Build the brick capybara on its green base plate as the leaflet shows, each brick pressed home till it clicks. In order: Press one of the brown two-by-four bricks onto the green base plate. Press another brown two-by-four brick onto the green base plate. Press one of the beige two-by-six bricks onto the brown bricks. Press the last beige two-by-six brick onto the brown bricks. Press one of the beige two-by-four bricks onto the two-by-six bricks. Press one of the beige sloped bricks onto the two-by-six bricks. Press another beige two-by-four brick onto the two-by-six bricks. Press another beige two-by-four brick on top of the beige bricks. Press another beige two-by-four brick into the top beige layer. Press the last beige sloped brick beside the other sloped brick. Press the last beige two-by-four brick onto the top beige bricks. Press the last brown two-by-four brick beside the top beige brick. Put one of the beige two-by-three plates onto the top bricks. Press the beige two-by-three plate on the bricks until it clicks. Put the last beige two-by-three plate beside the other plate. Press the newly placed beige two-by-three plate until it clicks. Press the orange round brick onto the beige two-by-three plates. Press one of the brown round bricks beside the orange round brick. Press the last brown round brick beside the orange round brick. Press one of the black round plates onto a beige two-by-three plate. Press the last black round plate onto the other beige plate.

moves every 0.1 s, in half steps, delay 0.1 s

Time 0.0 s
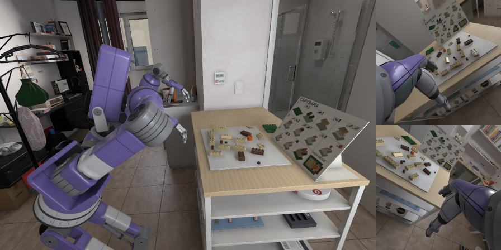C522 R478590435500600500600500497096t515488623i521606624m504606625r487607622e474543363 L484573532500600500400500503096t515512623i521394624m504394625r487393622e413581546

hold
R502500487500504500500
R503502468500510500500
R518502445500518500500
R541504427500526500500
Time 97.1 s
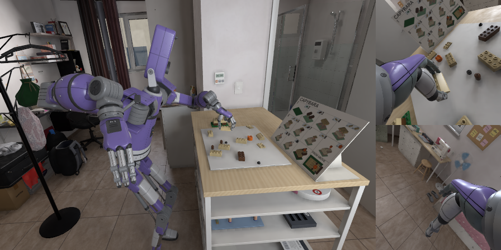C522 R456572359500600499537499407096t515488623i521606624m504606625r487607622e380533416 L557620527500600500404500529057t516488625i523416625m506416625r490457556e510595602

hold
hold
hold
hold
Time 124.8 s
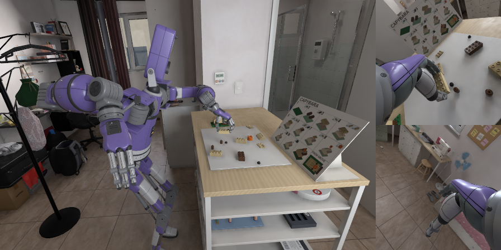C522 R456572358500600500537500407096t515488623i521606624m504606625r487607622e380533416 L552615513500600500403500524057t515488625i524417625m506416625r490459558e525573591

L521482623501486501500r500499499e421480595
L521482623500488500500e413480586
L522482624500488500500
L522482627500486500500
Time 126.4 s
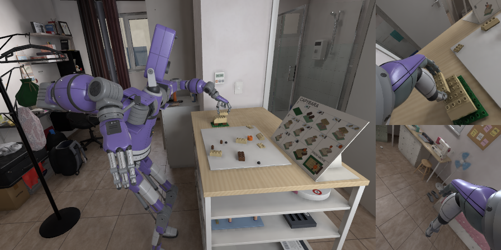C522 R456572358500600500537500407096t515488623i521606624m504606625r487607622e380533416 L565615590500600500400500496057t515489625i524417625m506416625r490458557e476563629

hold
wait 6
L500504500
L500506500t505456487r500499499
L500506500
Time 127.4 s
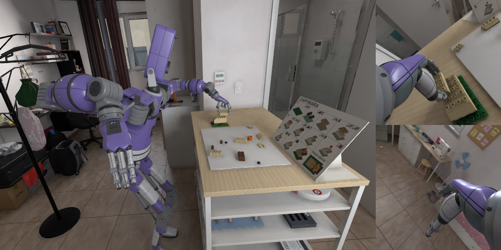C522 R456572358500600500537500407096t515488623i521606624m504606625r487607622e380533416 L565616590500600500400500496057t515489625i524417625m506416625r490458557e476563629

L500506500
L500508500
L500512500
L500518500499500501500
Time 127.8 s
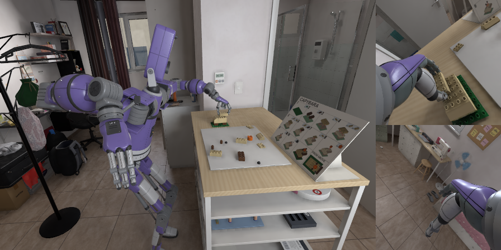C522 R456572358500600500537500407096t515488623i521606624m504606625r487607622e380532416 L565617590501600500400501496057t516489625i524417625m506417625r490457556e476563629

L500522500
hold
L497522500
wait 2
L499510499
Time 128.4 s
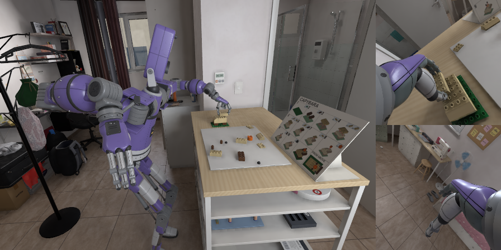C522 R456572358500600500537500407096t515488623i521606624m504606625r487607622e380532416 L565617590501600500400501496057t515489625i524417625m506417625r490457556e476563629

L499502499
L500502500
L499502499
hold
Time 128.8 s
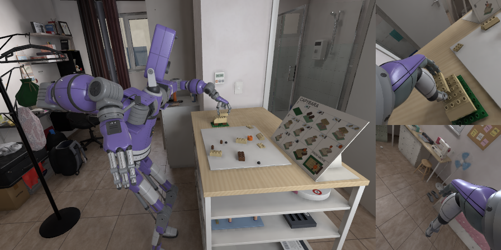C522 R456572358500600500537500407096t515488623i521606624m504606625r487607622e380533416 L565617590500600500400500496057t516489625i524417625m506417625r490457556e476563629

L500502500
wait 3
L500498500
L500496500
L500494503
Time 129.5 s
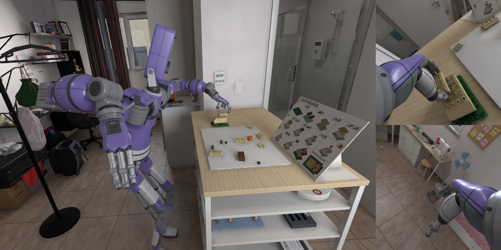C522 R456572358500600500537500407096t515488623i521606624m504606625r487607622e380533416 L565616590500600500400500496057t516489625i524417625m506417625r490457556e476563629

L501496504500502500500
hold
L500502500
L500504500
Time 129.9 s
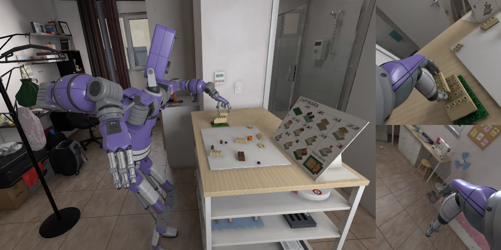C522 R456572358500600500537500407096t515488623i521606624m504606625r487607622e380533416 L565616590500600500400500497057t516489625i524417625m506417625r490457556e476563629

L500506500
L500508500t503456487i498522497
L500512500
L500516500
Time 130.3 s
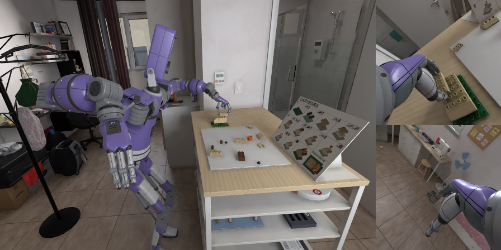C522 R456572358500600500537500407096t515488623i521606624m504606625r487607622e380533416 L565617590500600500400500497057t516489625i524417625m506417625r490457556e476563629

L500520500
hold
hold
hold
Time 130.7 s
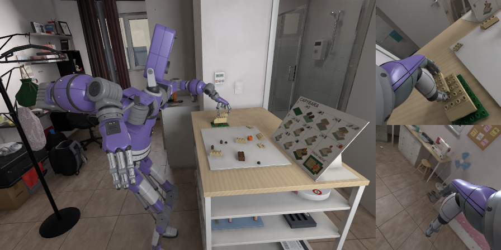C522 R456572358500600500537500407096t515488623i521606624m504606625r487607622e380532416 L565618590500600500400500497057t515489624i524417625m506417625r490457556e476563629

hold
L499524501
L499530501
L499534501
L499538501
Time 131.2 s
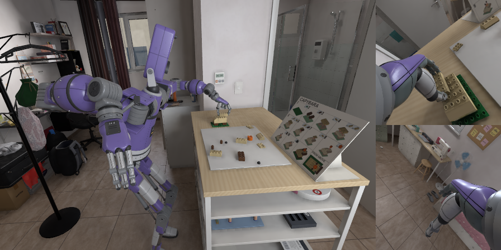C522 R456572358500600500537500407096t515488623i521606624m504606625r487607622e380532416 L565618590501600500400501497057t515489624i524417625m506417625r490457556e476563629

L499538501
hold
L499530501
L499520501
L499518501
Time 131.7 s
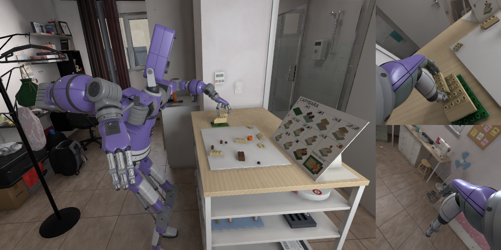C522 R456573358500600500537500407096t515488623i521606624m504606625r487607622e380533416 L565618590501600500400501497057t515490624i523418625m506418625r490457556e476563629

L499518501
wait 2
L499510501t503465493i499516498m500516497
L499502501t501488499i500505500m500506499
L499502501t500501500i500499500m499500500
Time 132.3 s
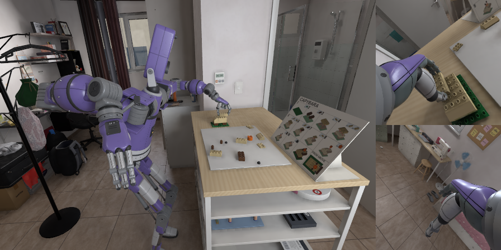C522 R456572358500600500537500407096t515488623i521606624m504606625r487607622e380533416 L565618590501600500400501497057t515490624i523417625m506417625r490457556e476563629

L499502501t500501500i500499500m500499500
L499500501t500501500i500498500m500499500
L500496500t500501500i500498500m500498500
L500480500t500505499i500495500m500495500r500501502
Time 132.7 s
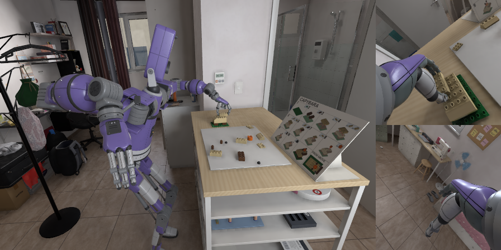C522 R456572358500600500537500407096t515488623i521606624m504606625r487607622e380533416 L565618590500600500400500497062t515493624i524415625m506416625r490457556e476563629

L502460496t500510499i500490500m500489500r500501505
L502444482500502500500t500508500r500501505
L506436459500506500500t500504501i500497500m500496500r500501505
L511460424500512500500t500500501r500501505
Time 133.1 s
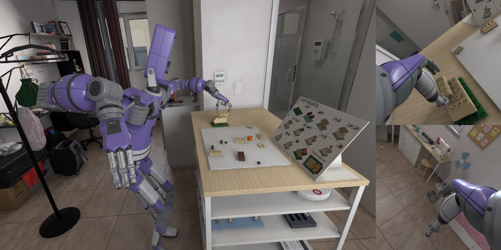C522 R456572358500600499537499407096t515488623i521606624m504606625r487607622e380533416 L565610589500600500400500497080t515501624i524406625m506406625r490458560e477563628

L517492392500516500500t500498500r500501504e572512477
L519512379500518500500r500501503e582508468
L519514379500518500500t500499500
L516518379500518500500
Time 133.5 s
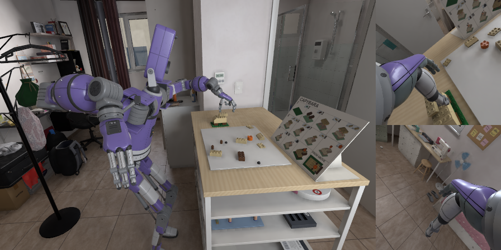C522 R456572358500600499537500407096t515488623i521606624m504606625r487607622e380533416 L568606568500600500400500508079t515500624i524407625m506406625r490459565e490565623

L516520379500518500500
L517522380500518500500
L517524380500518500500
L518526378499518499500
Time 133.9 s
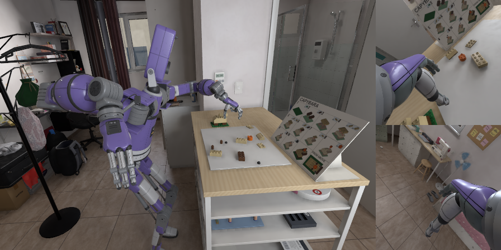C522 R456572358500600499537499407096t515488623i521606624m504606625r487607622e380533416 L572610542500600500402500522078t515500624i524407625m506406625r490460566e508568612

L517524383499516499500e562512426
L516524393500516500500
L513520409500514500500
L510526428499510499500
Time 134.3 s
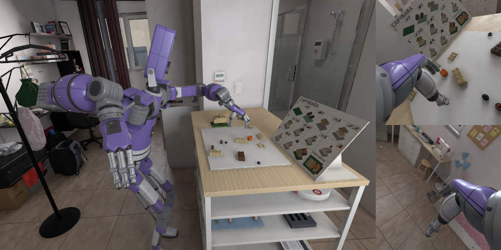C522 R456572358500600499537499407096t515488623i521606624m504606625r487607622e380533416 L576615517500600500406500534078t515500624i524407625m506406625r490460566e523571595

L508530447499508499500
L504528472
L502522487
L500514497
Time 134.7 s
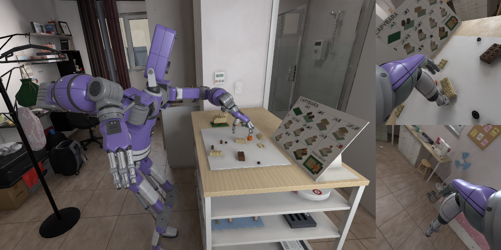C522 R456572358500600499537500407096t515488623i521606624m504606625r487607622e380533416 L577621505500600500408499539078t515500624i524407625m506406625r490460566e528575585

hold
hold
hold
L500514500
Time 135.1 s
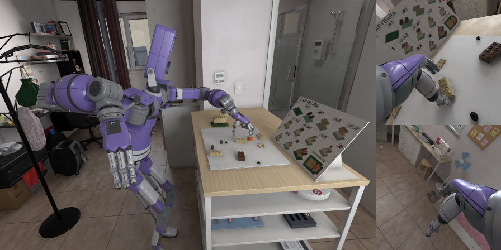C522 R456572358500600500537500407096t515488623i521606624m504606625r487607622e380533416 L577623504500600500408500539078t515500624i524407625m506406625r490460566e528576585

L499528501
L499534501500502500500
L500532503e497508503
L500524503
